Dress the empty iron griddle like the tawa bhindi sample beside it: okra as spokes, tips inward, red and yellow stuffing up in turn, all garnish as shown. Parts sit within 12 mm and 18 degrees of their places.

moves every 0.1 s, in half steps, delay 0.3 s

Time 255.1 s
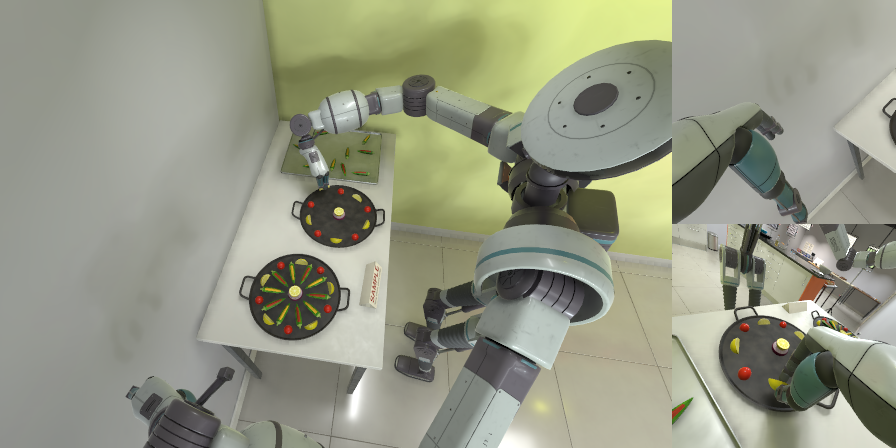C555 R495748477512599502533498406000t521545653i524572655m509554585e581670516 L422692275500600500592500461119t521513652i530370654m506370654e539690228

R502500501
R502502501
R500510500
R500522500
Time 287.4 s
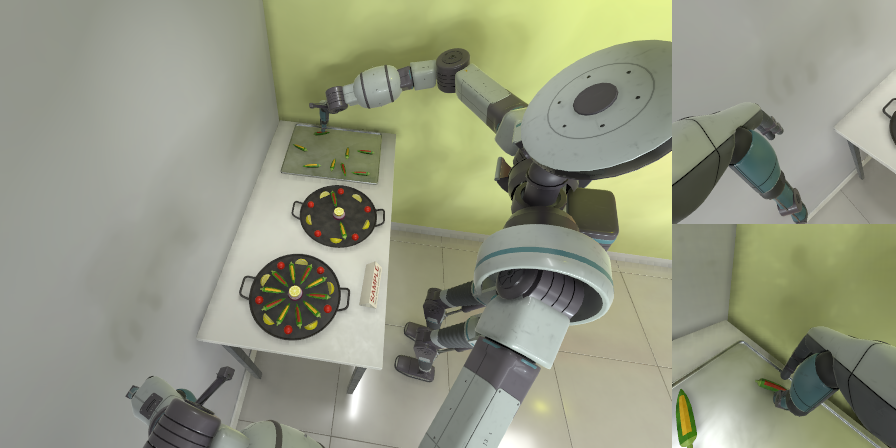C555 R494748571488599500492499600011t521536653i523580655m509554592e612655532 L422692275500600500592500461119t521513652i530370654m506370654e539690228

R496508507t500498500i500501500
R491516514t500497500i500503500
R489524515
R490530511
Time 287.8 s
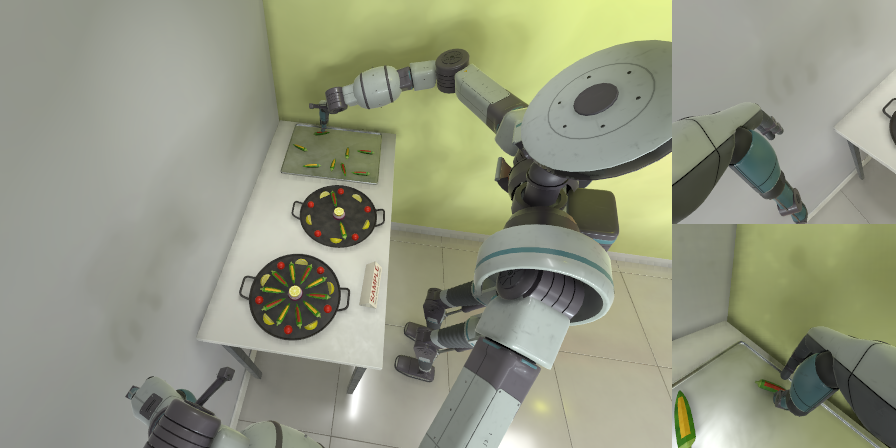C555 R494748571488599501492498600011t521536653i523580655m509554592e611655531 L422692275500600500592500461119t521513652i530370654m506370654e539690228

R494532506
R499530504
R502524501
R501520498
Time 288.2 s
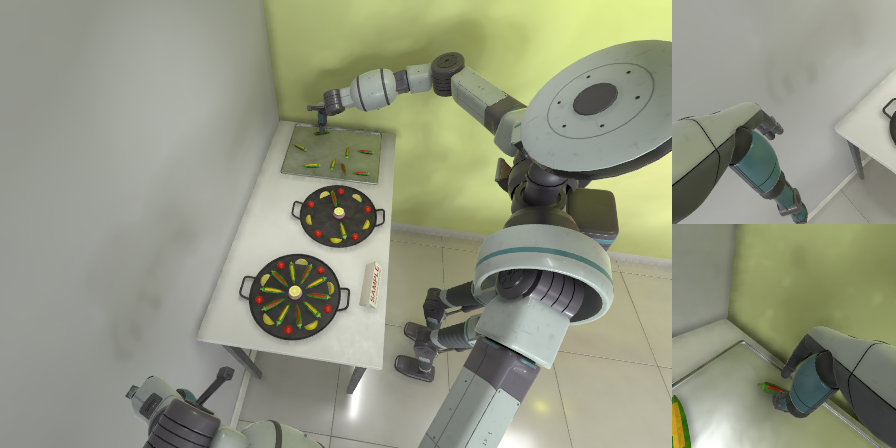C555 R492753574489599501492498600015t521533653i523583655m509554592e608658530 L422692275500600500592500461119t521513652i530370654m506370654e539690228

R498514499e494500498
R498512499
hold
hold
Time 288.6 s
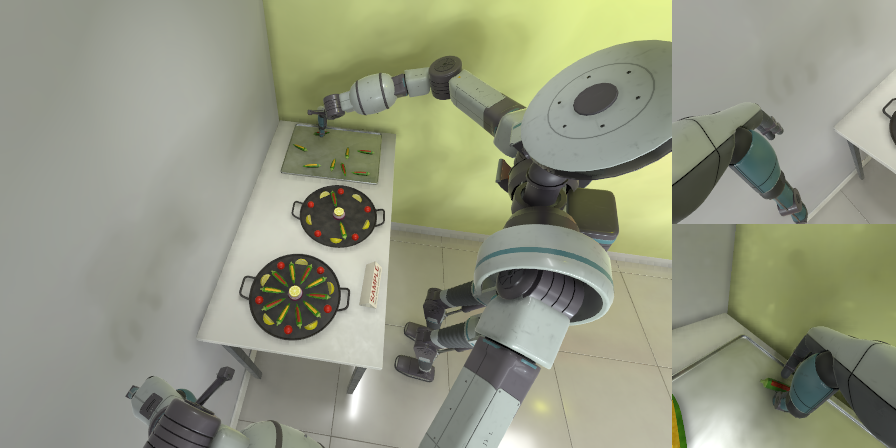C555 R492758574488599501492498600015t521533653i523583655m509554592e607661529 L422692275500600500592500461119t521513652i530370654m506370654e539690228

hold
Rt500502500i500496500
Rt501506500i501493500
Ri501493500
Rt501506500i501493500
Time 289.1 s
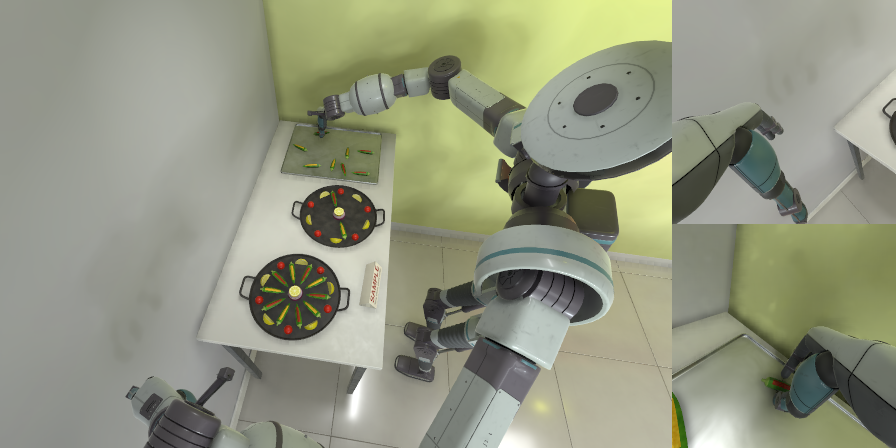C555 R492759574488599501492498600015t521533653i523583655m509554592e606661529 L422692275500600500592500461119t521513652i530370654m506370654e539690228

Rt500505500i500493500
Rt500505500i501493500
Rt500503499i500496499
Rt501504498i501496498m500500498
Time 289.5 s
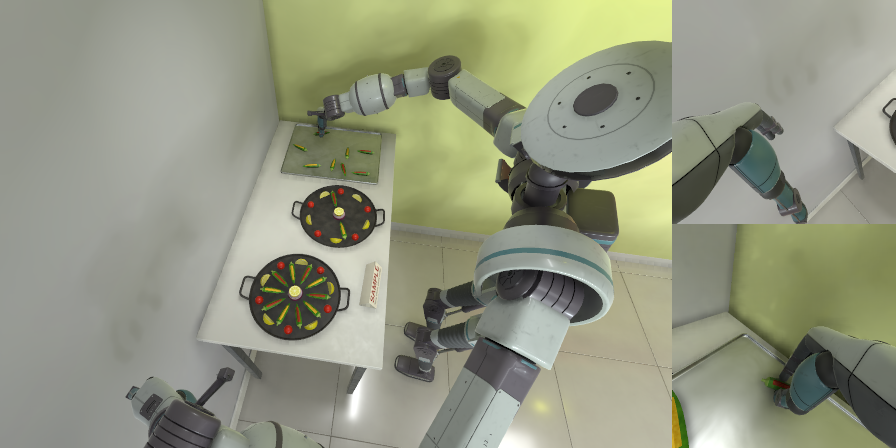C555 R491759574488599501492498600006t521538654i524575656m509554592e606661529 L422692275500600500592500461119t521513652i530370654m506370654e539690228

R502502501m500500496
R502488501t500505499
R501470498m500500496
R501448485
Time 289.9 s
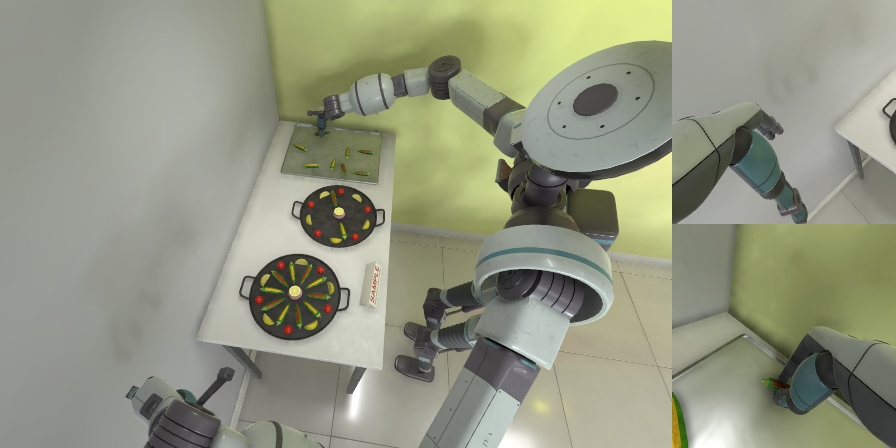C555 R491759574488599501492498600005t521538653i524572655m509554591e606661529 L422692275500600500592500461119t521513652i530370654m506370654e539690228

R502440467500498500500
R504448436500492500500e526470511
R504466409500488500500e527474509
R505486394500484500500e523486507
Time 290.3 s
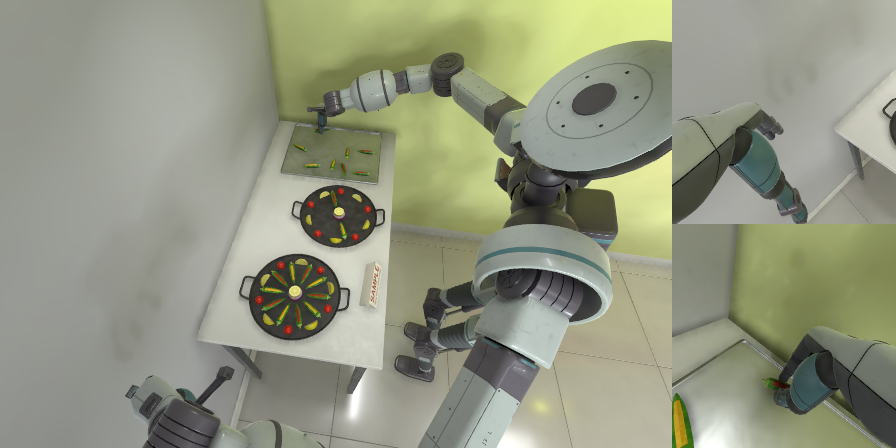C555 R492751572488599501492498600005t521539653i524573655m509554587e608658530 L422692275500600500592500461119t521513652i530370654m506370654e538690228

R506498392498482499500e520494504
R507504389498480499500e516498503
R506500391498480499500e512496502
R507502389499478497500e506498502
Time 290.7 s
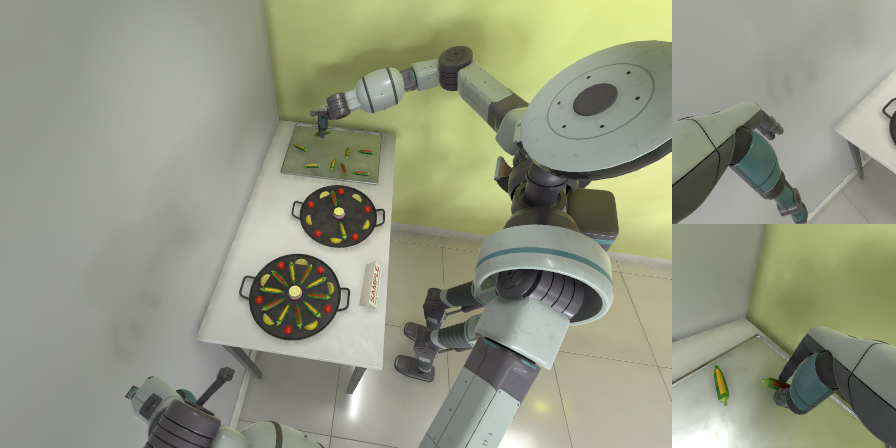C555 R493745553487599501483497598005t521539653i524573655m509554586e614653532 L422692275500600500592500461119t521513652i530370654m506370654e539690228

R507502389499476497500e504500501
R505502388498474499500e502500501
R504500390498474499500e498500499
R506502391498474499500e492500499
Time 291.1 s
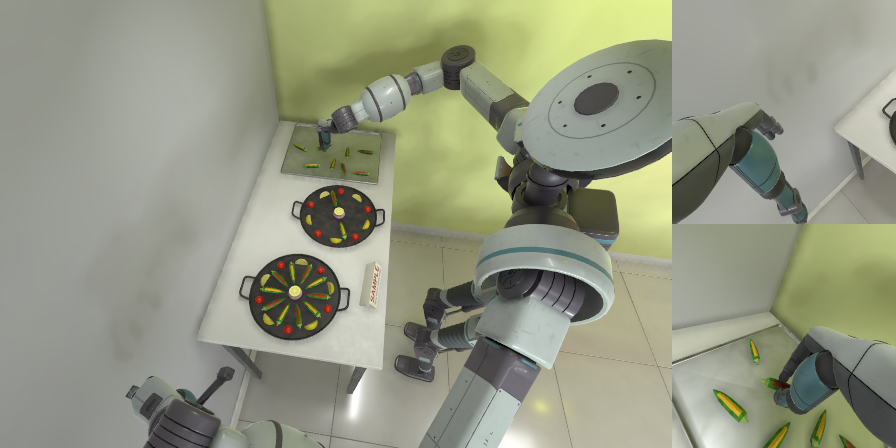C555 R495745530488599499468497595005t521539653i524573655m509554586e616653533 L422692275500600500592500461119t521513652i530370654m506370654e539690228

R506502391498474499500e488502498
R506502391498474499500e486502498
R504498390498474499500e481502494
R506500391498474499500e475504492
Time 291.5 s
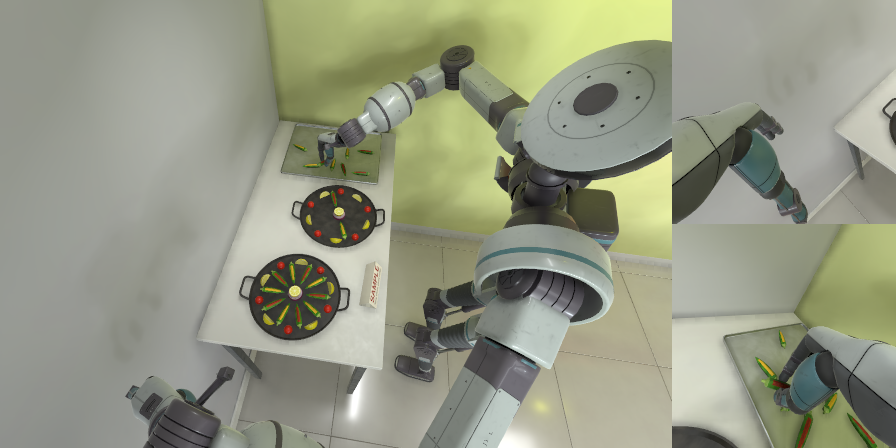C555 R497746507489599496451498587005t521539653i524573655m509554586e615653533 L422692275500600500592500461119t521513652i530370654m506370654e539690228

R506502391498474499500e471504491
R506504391498474499500e467504491
R504500390500474500500e460506487
R506502391500476500500e453510483
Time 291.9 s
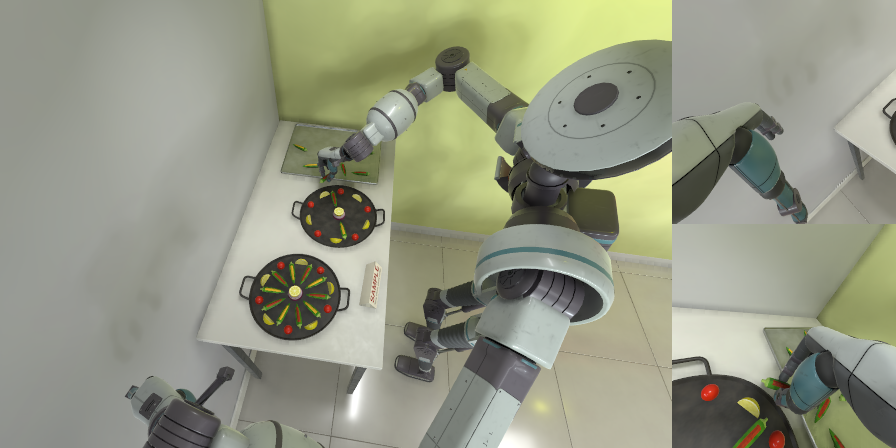C555 R498745485490599494436498577005t521539653i524573655m509554586e611654531 L422692275500600500592500461119t521513652i530370654m506370654e539690228

R507500389498478499500e451508482
R507502389498480499500e446510478
R506502391498482499500e441512474
R504502396498484499500e438512469
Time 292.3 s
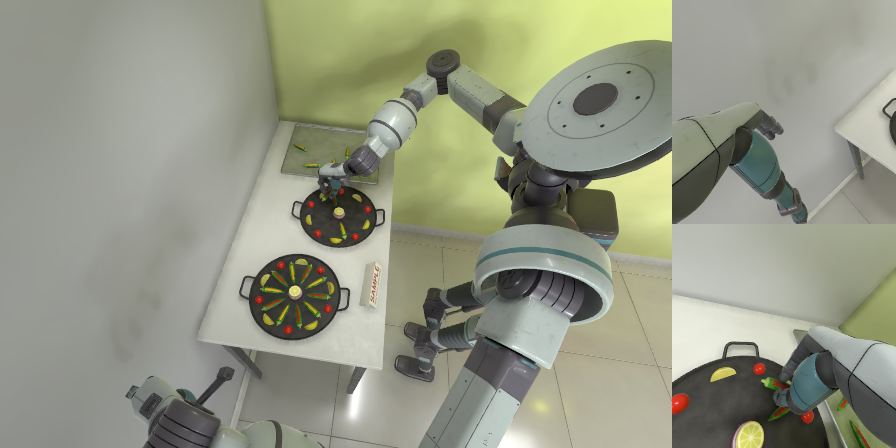C555 R500745462491599493423497564005t521539653i524573655m509554586e603655529 L422692275500600500592500461119t521513652i530370654m506370654e539690228

R506510405500486500500e441516468
R503516425500490500500e452520472
R503526451498494499500e466524476
R502520475
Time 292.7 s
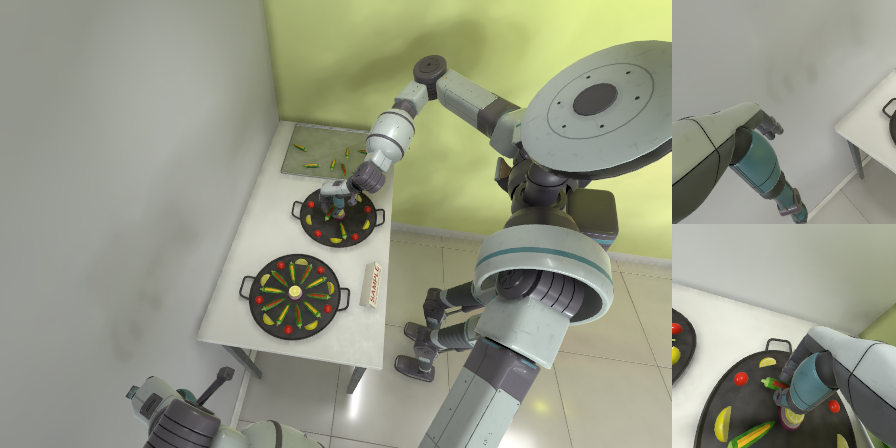C555 R502746439492599491416498554005t521539653i524573655m509554586e591657523 L422692275500600500592500461119t521513652i530370654m506370654e539690228

R500508494t501504499m500500499
hold
hold
R499510502500502500500
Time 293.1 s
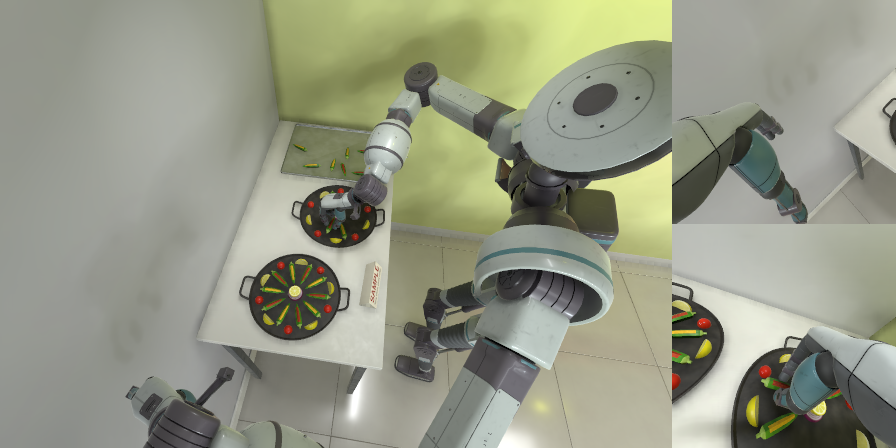C555 R502750430493599490414498551005t521539653i524573655m509554586e583661518 L422692275500600500592500461119t521513652i530370654m506370654e539690228

R497520503500504500500
R499530504500504500500
R499530502
R500526500e494512494
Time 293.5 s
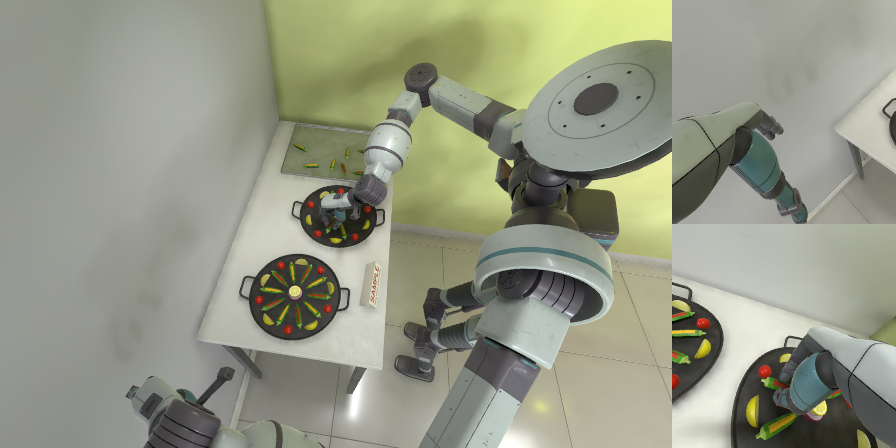C555 R502751431492599490414498552005t521539653i524573655m509554586e583662518 L422692275500600500592500461119t521513652i530370654m506370654e539690228

R500520500
R500514500
R500512500
hold
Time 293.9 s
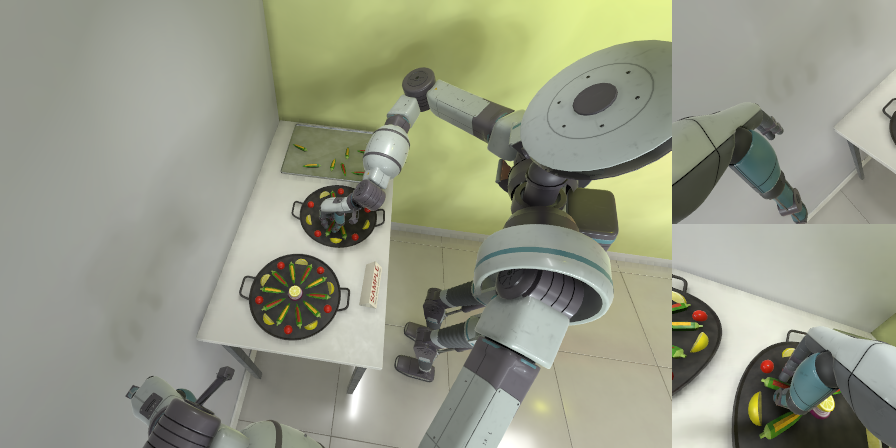C555 R502757431492599490415499553005t521539653i524573655m509554586e583666517 L422692275500600500592500461119t521513652i530370654m506370654e539690228

hold
hold
hold
hold
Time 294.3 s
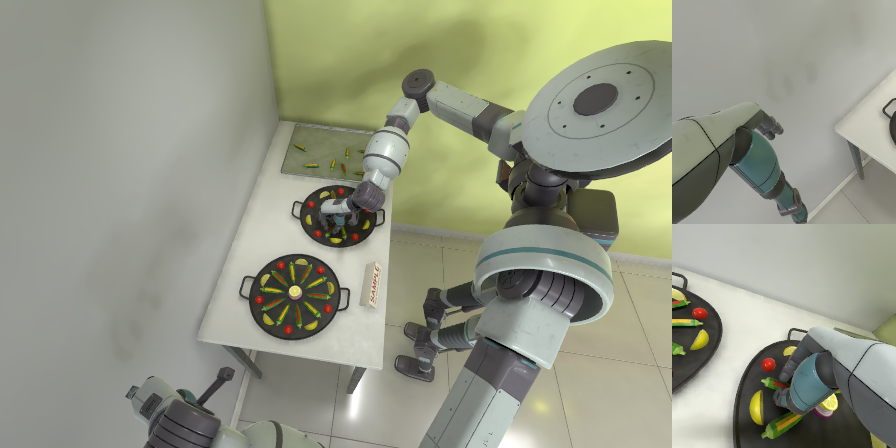C555 R502759431492599490415499553005t521539653i524573655m509554586e582667517 L422692275500600500592500461119t521513652i530370654m506370654e539690228

hold
hold
R500500500
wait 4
Rt501502499i500498499
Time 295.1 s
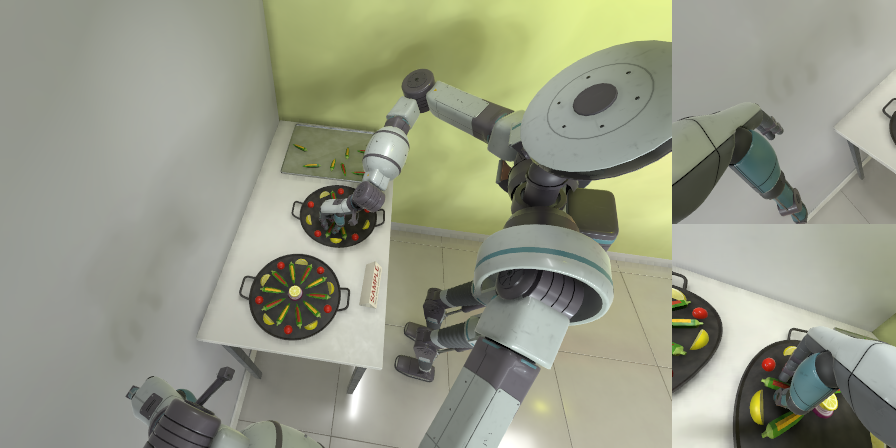C555 R502759431492599490415499553004t521539653i524573655m509554586e582667517 L422692275500600500592500461119t521513652i530370654m506370654e539690228

Rt500501500i500499500
Rt500499500i500501500
hold
Rt500499500i500501500
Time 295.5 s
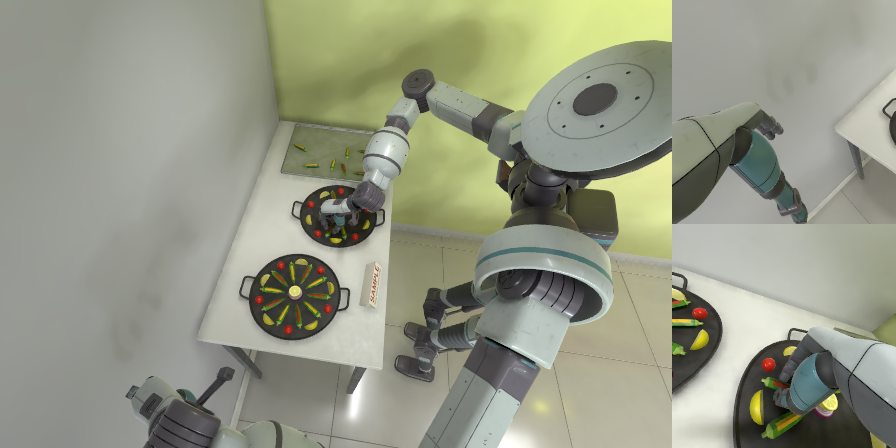C555 R502759431492599490415498553005t522538653i524573655m509554586e582667517 L422692275500600500592500461119t521513652i530370654m506370654e539690228

Rt500498500i500501500
Rt500495500i500505500
Rt500494500i500504500
Rt500495500
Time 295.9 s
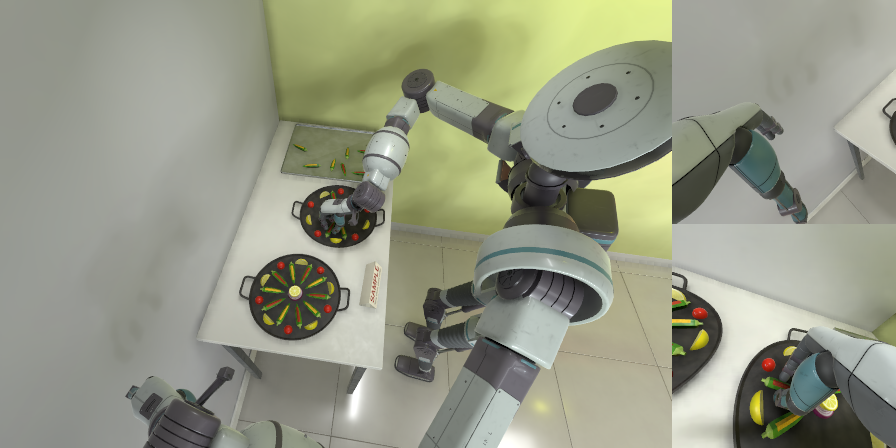C555 R502758431492599490415498553007t521537653i524575655m509554586e582667517 L422692275500600500592500461119t521513652i530370654m506370654e539690228

Rt500496500
R500494500t500498500
R500480500
R502460507500502500500t500502500i499502500m500500502
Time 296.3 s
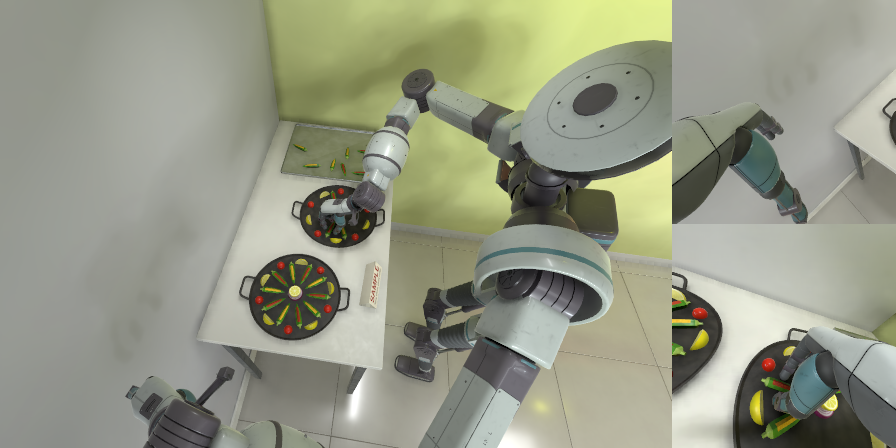C555 R502758431492599490415498553014t521532653i524579655m509554586e582667517 L422692275500600500592500461119t521513652i530370654m506370654e539690228

R508444521500504500500t500504500m500500505e518464516
R520444542500510500500t500505500m500500503e538460527
R533458572500518500500i500500499m499500503e560470534
R544478592501524498500m499500503e578482538
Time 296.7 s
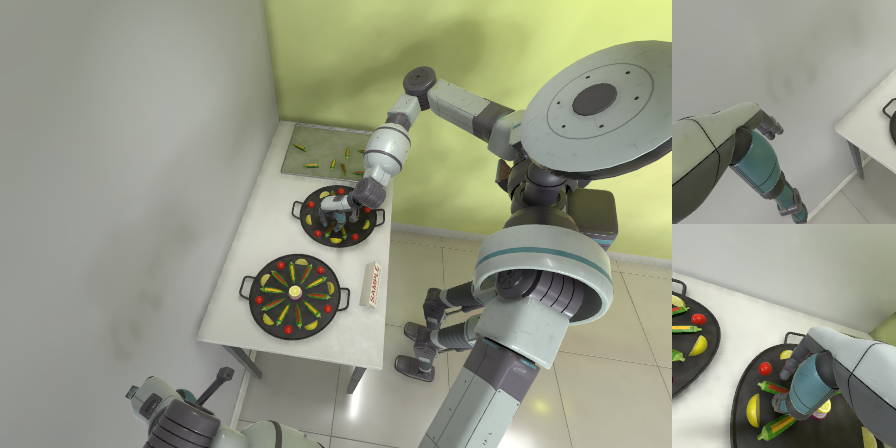C555 R502753432492599490416498554015t521532653i524580655m509554587e583665518 L422692275500600500592500461119t521513652i530370654m506370654e539690228

R547494601501530498500e582490537
R547498601500532500500m500500502e580494532
R548502600500536500500e575496527
R544500598503538499500e568496522
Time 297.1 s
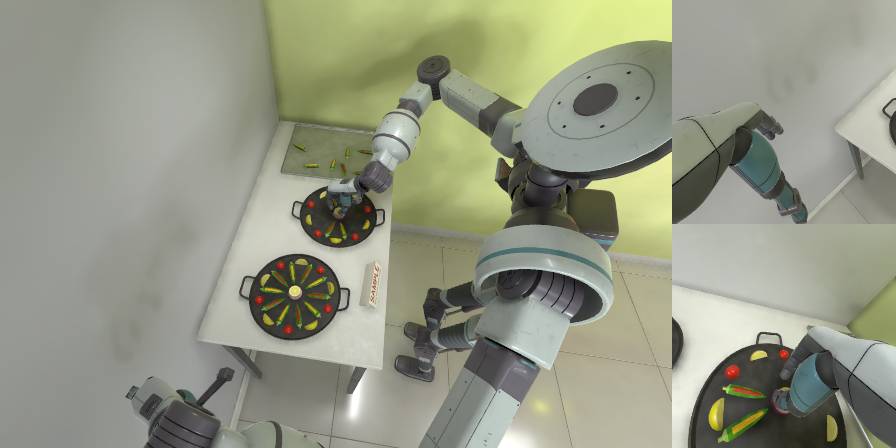C555 R509745447491599492424498565011t521536653i523580654m508554591e595659525 L422692275500600500592500460119t521513652i530370654m506370654e539690228

R541496593503538499500e561492518
R542502590501538498500e556498514
R540502589500538500500e555498512
R539500588502538501500e551496510
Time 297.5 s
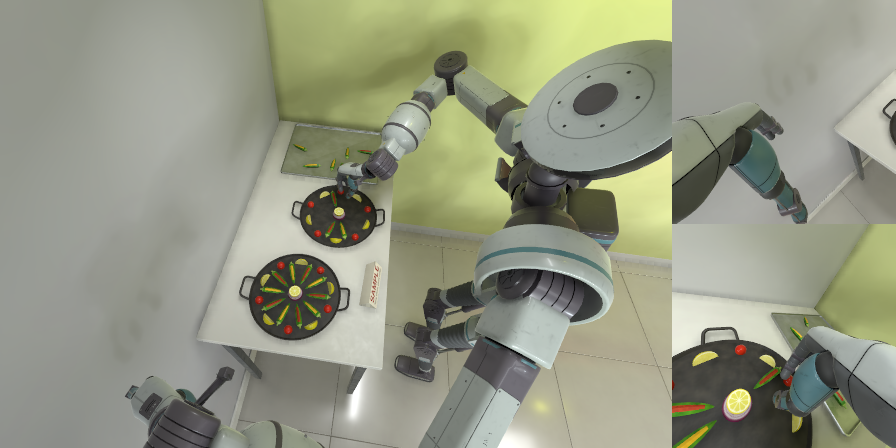C555 R518745468489599494443498582011t521536653i523580654m508554593e611657531 L422691275500600500592500461119t521513652i530370654m506370654e539690228

R539500588503538499500e548494509
R539500586501538498500e546496507
R539498588501538498500e547496505
R542500591503538499500e547496505
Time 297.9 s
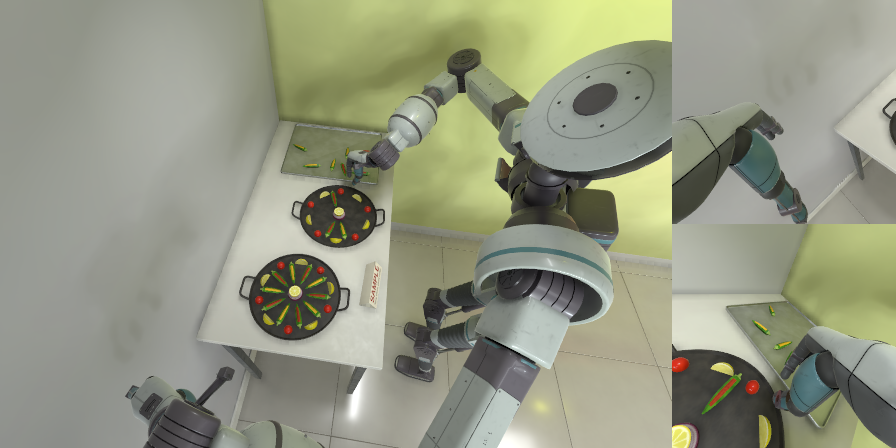C555 R526745487487599497467498594011t521536653i523580654m508554593e624657534 L422692275500600500592500461119t521513652i530370654m506370654e539690228

R543500594503538499500e549494505
R544500596500536500500e549492503
R543498600500534500500
R545500601501532498500
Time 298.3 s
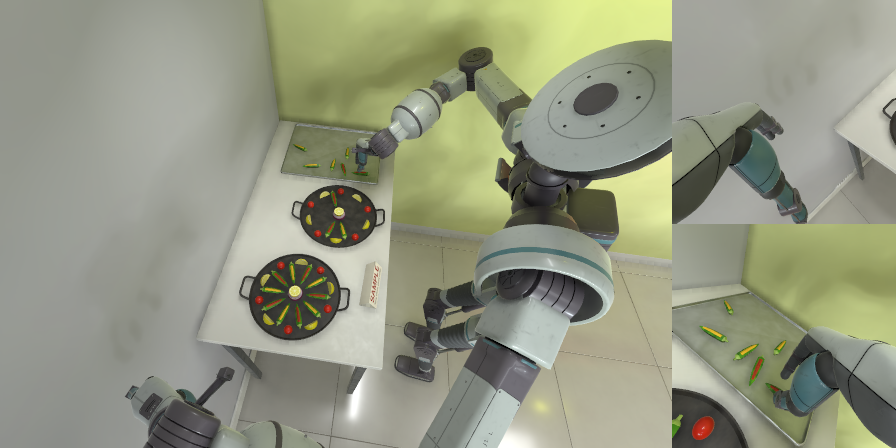C555 R534745506488599501494498600011t521536653i523580654m508554593e634656536 L422692275500600500592500461119t521513652i530370654m506370654e539690228

R543500594503528499500
R539506582502522501500
R528516562502514501500e528498499
R519518540500508500500e509494499
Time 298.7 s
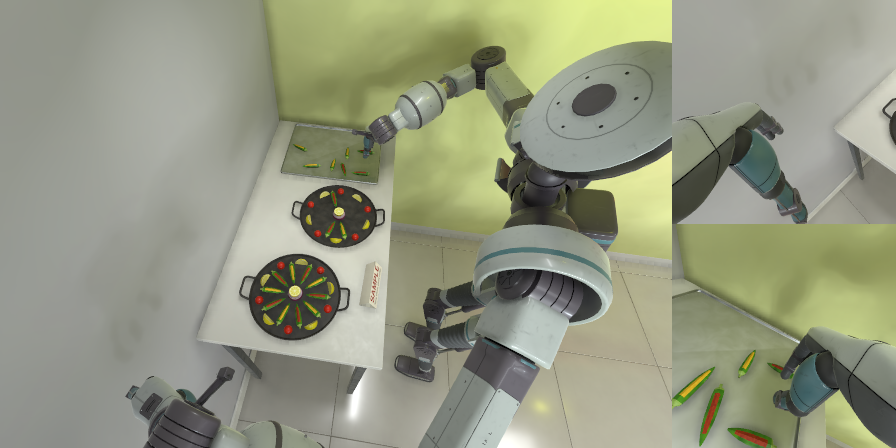C555 R543745527488599503518499598011t521536653i523580654m508554593e645655536 L422692275500600500592500461119t521513652i530370654m506370654e538691228

R507512517e498496499
Re498502499
hold
hold
